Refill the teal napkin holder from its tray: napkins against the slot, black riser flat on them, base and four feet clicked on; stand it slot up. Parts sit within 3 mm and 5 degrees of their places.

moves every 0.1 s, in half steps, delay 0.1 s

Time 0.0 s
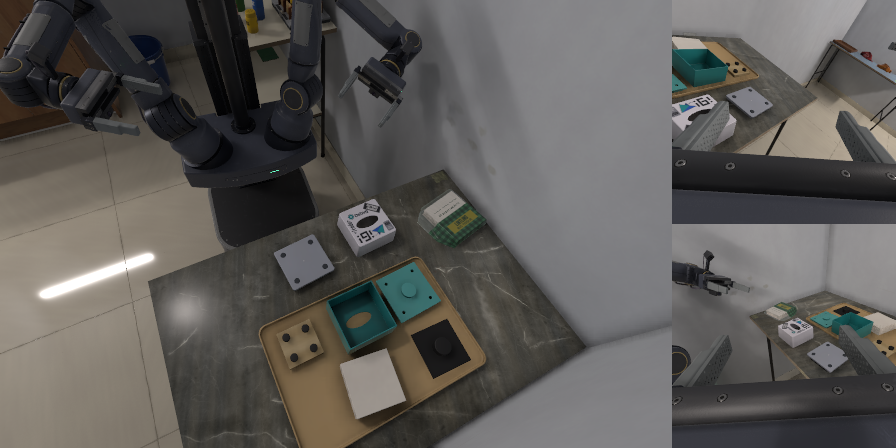C559 R413617383599515492492500400110e348605466 L522639415448519417416468545110e489595497

hold
R500496500 L500496500
R500484500e500486500 L500484500e500486500
R500470502e500470500 L500470500e500468500
R500458502e500458500 L500458502e500458500
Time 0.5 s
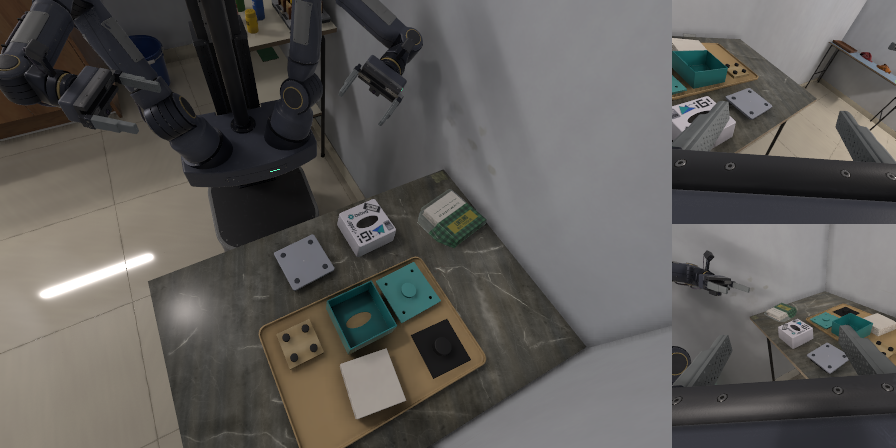C559 R413613383599515492492500400110e348601466 L522635415448519417416468544110e489592497

R500450500e500458500 L500450502e496458503
R500450500e500458500 L500450500e496458503
R500454500e500458500 L498454500e498458500
R498456500e500458500 L500456500e500458500
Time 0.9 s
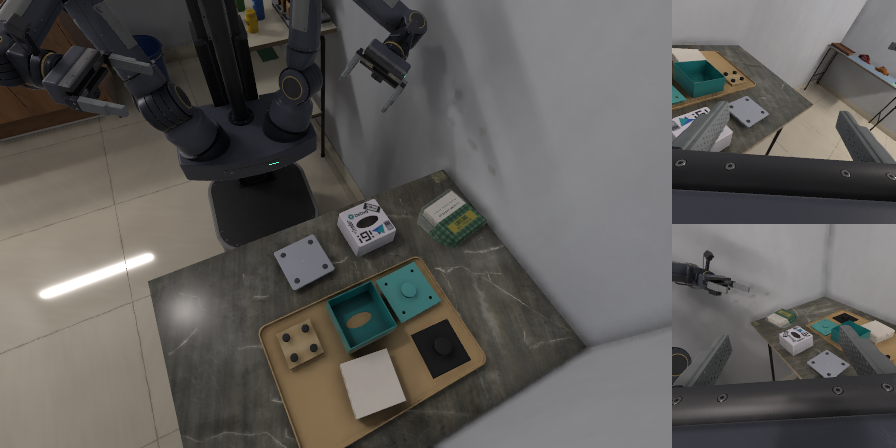C559 R413603383599515492492500400110e348592466 L522625415448519417416468544110e489583497

R498458502e500460500 L500460500e500460500
R500460502e500460500 L500462500e500460500
R500462500e500458500 L500460502e500458500
R500458500e500458500 L500458502e500458500
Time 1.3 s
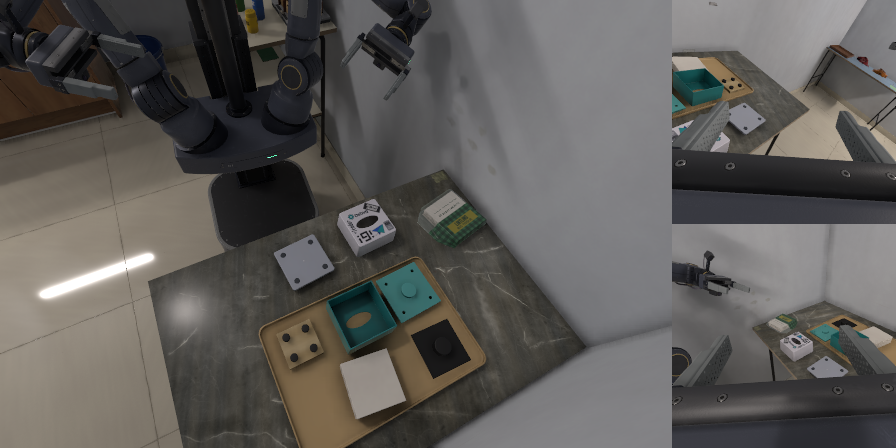C559 R413594383599515492492499400110e348583466 L522616415448519417416468544110e489574497

R500460500e500458500 L498460500e500458500
R500460502e500458500 L498460500e500458500
R500464500e500458500 L500464500e504458497
R500476500e500464500 L500476500e506464497
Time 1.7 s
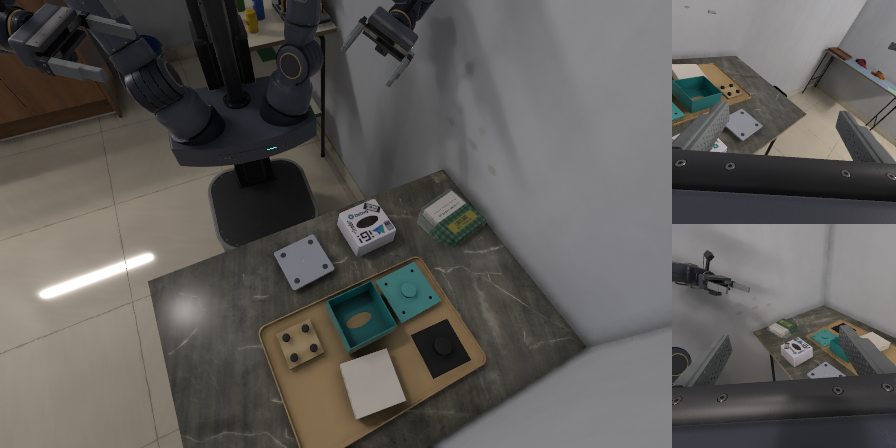C559 R413585383599515492492499400110e348574466 L522608415448519417416468544110e489565497

L500490500
hold
hold
hold
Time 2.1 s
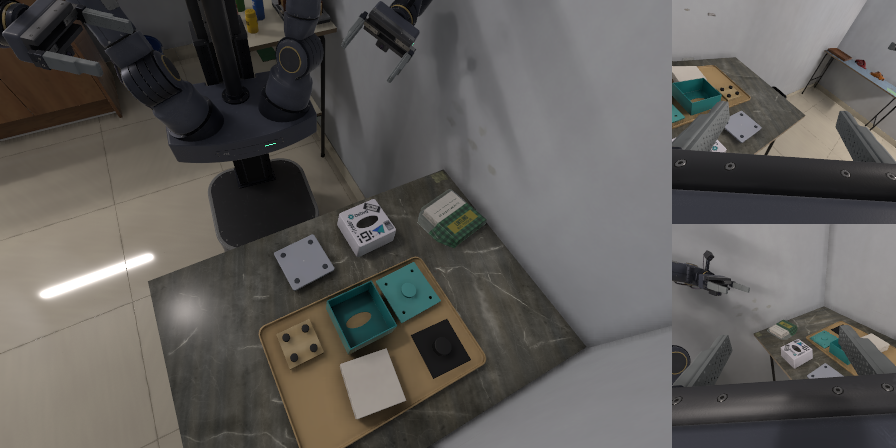C559 R413585383599515492492500400110e348572466 L522607415448519417416468544110e490563497

hold
B501500500
B508500500
B521500500
R501500496 B536500499
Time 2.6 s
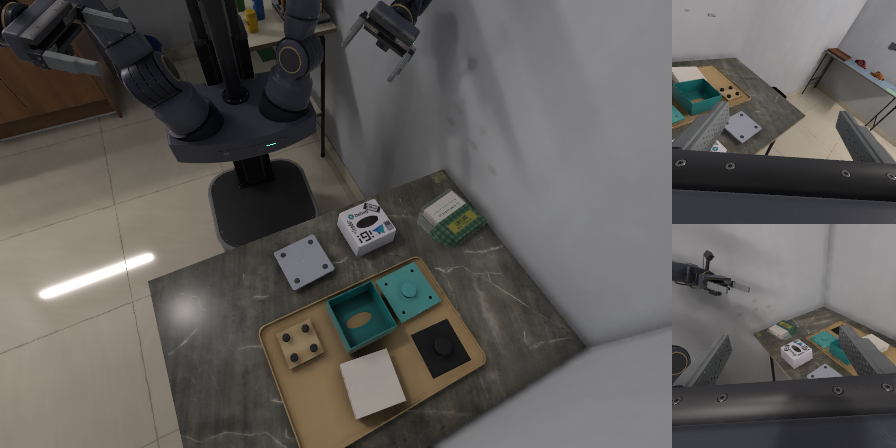C559 R414584382599515492492499400110e350572462 L522606414448519417416468545110e491563493

B547500499
B555500499
B559500499
B561500499
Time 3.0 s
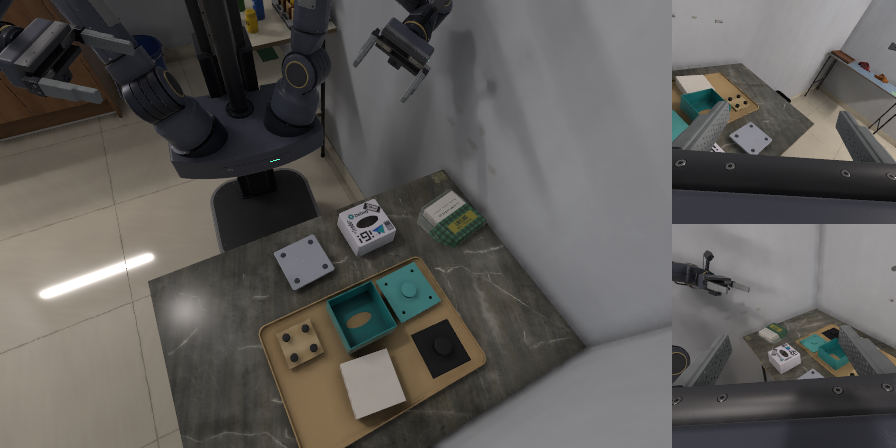C559 R421584361599515492492499400110e358572441 L530607393448519417417468545110e499563472

B559500499
B552500499
B543500500
B530500500
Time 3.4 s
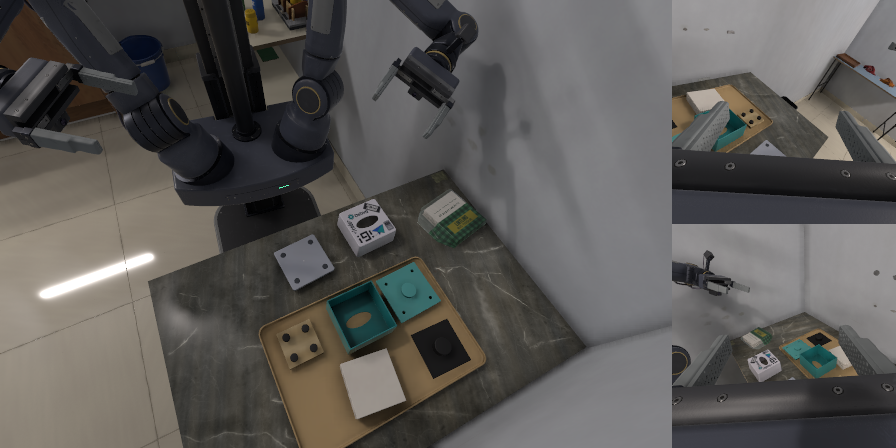C559 R429585338598515492491500400110e365572419 L538607369448519417417468545110e507563450

B516500500
hold
hold
hold
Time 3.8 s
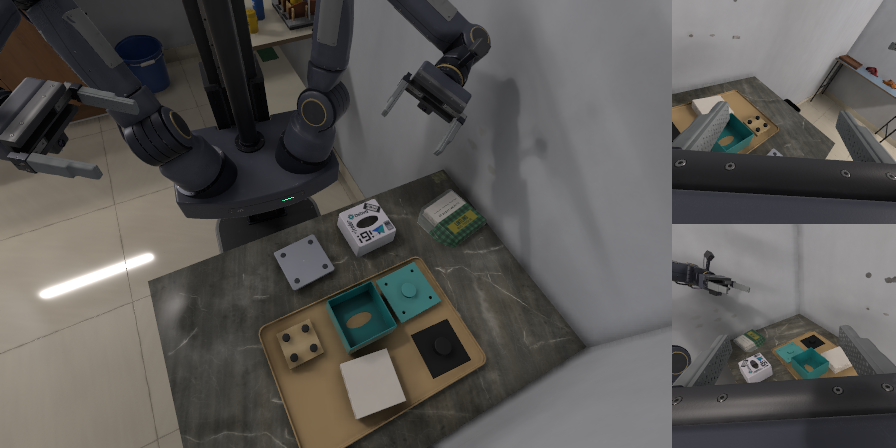C559 R431584333599515492492499400110e367572416 L540607364448519417417468545110e508563446

hold
hold
hold
hold
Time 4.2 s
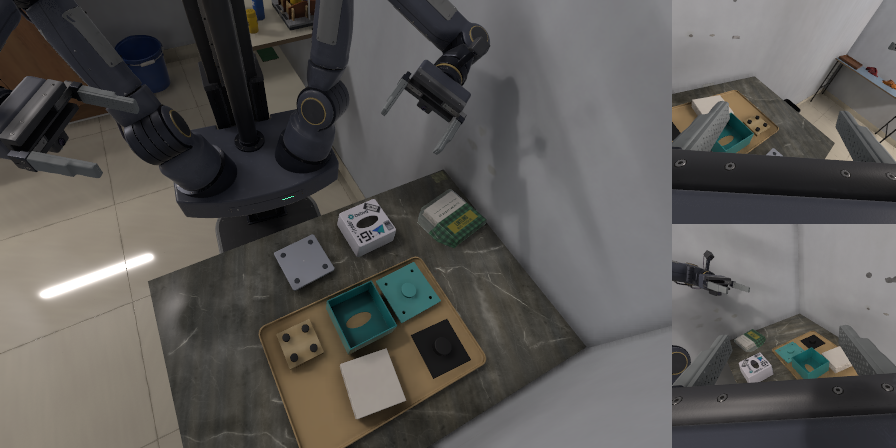C559 R431584333598515492491500400110e367572416 L540607364448519417417468545110e508563446

R511514478503502506500 L519522491508494497500
R525530452506504511500 L539546480515486496500
R537544427507506517500 L560568468521480495500
R542552417507506519500 L567580465525478492500
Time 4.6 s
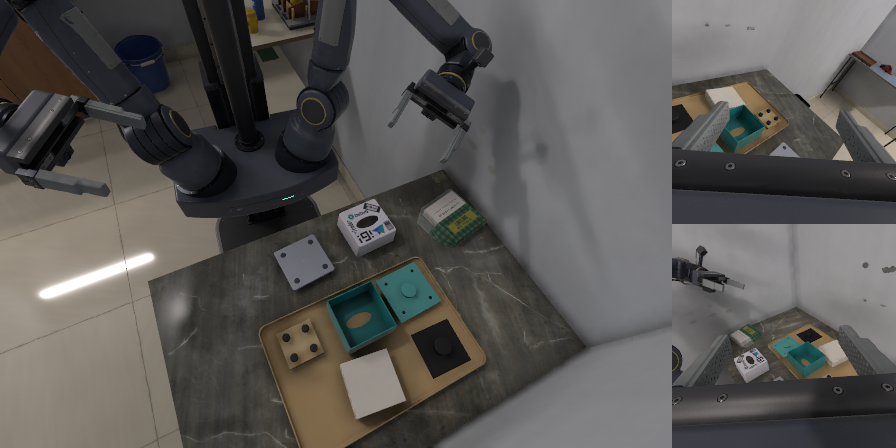C559 R436590324597523490489502401110e369569407 L547615360456529415412466534110e513563444

R545558412507508519500 L571588464527476492500
R547562414507508519500 L572592466529476491500
R548564418505508517500 L566594469529478491500
R546564420503508518500 L560596472529480489500
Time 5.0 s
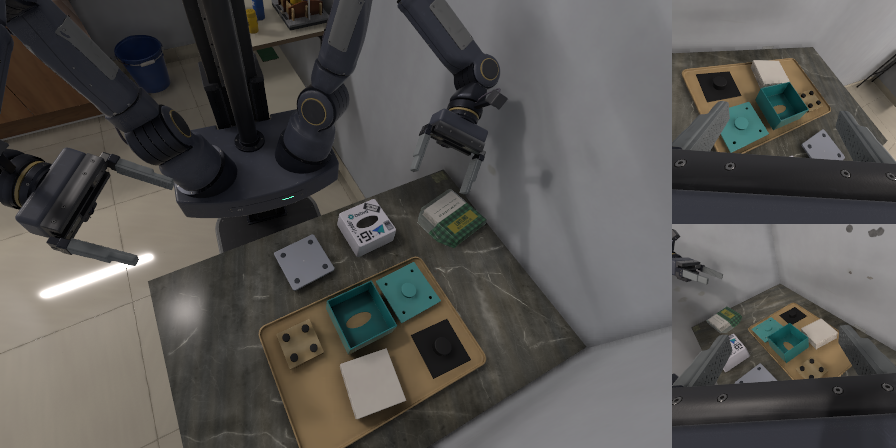C559 R446604305592537487484505401110e375565388 L562635353472549417407467512110e524565438

R549566424501508516500 L558598473529480489500
R551568427500508514500 L554598473528482487500
R552568431498508514500 L553598474528482485500
R553568435498508514500 L551596474528480485500
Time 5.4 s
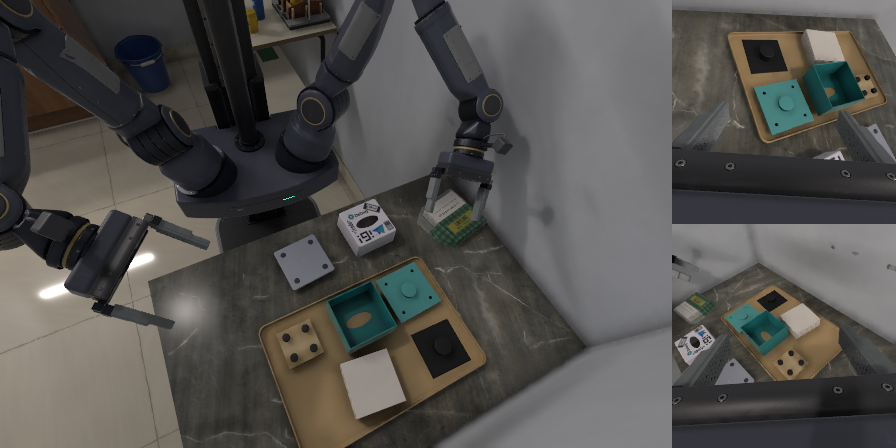C559 R458619289586547482478503402110e383566370 L575657346488567427404474493110e537569430

R555570439498506512500 L548594472525478482500
R559574440496506511500 L546590470523476478500
R562572444496508511500 L540574471519474477500
R565570447495508509500 L536558472513472478500
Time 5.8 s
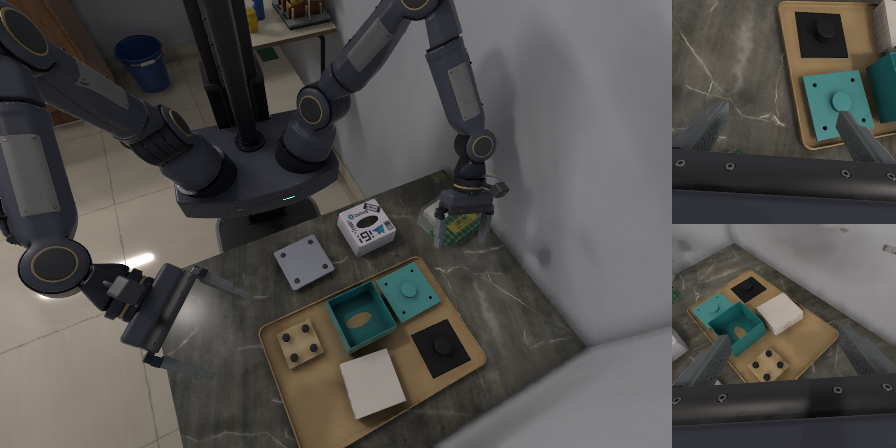C559 R471635275581555477474499404110e394570354 L585677340510579439404491473110e545574419

R568572453493508507500 L529536475504468477500
R570570457493508505500 L522514482499466478500
R573568460492508503500 L515494494493466483500
R575568462492510503500 L510480500490466485500
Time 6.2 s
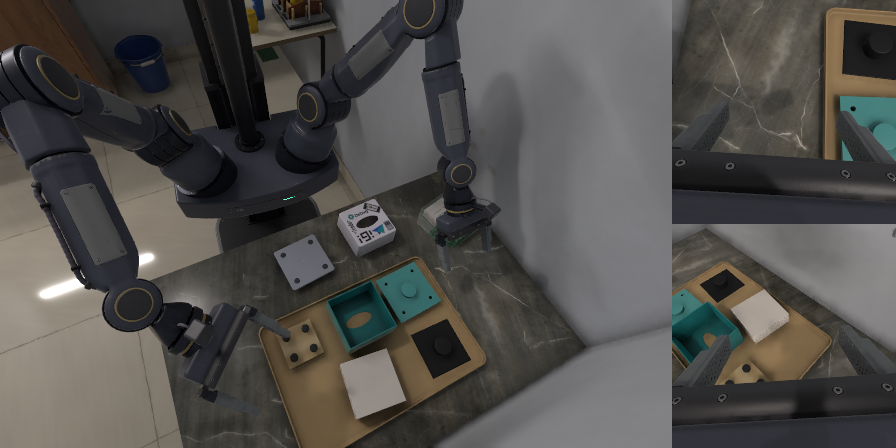C559 R487651265577557471469493405110e405578341 L591681335535576445413505451110e546576411

R582566467492512501500 L506468511488466486500e482488501
R586562470491514497500 L501462520486466488500e477484506
R585558472491516495500 L498458529486466490500e478484516
R587554476491520493500 L497456535487466492500
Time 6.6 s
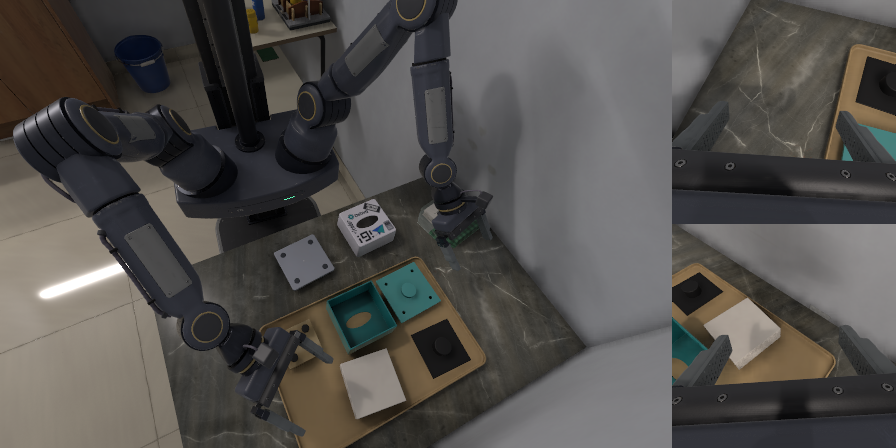C559 R505665259574555460460488409110e417590330 L591674339555567450429506430110e542573414

R590546482493524493500 L494456539487468492500
R582538483497528492500e510602438 L493460544487470494500
R571526487500532490500e517596451 L492466540489474496500
R559520489504538487500e536580470 L491470536491478495500
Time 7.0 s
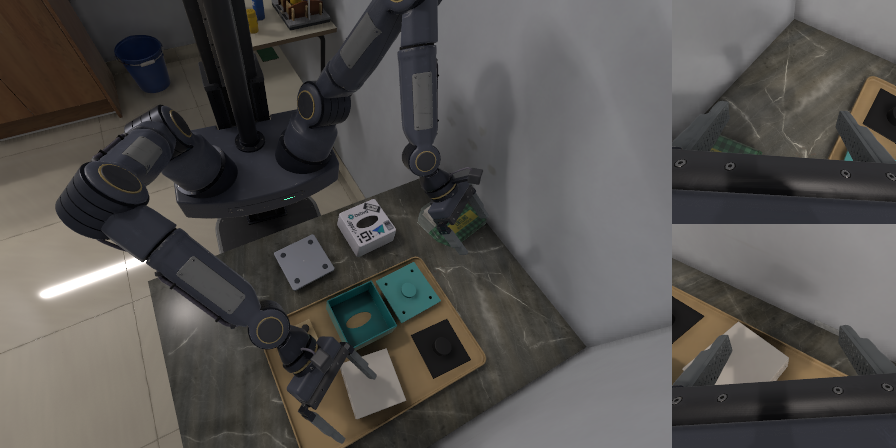C559 R523674255567550445442489419110e421609318 L590666348568560458447501415110e537569420

R544514495507538491500e549550492 L496480523493486497500
R533512503511538492500 L498492511498494498500
R520510509515536496500
R510514515518534499500
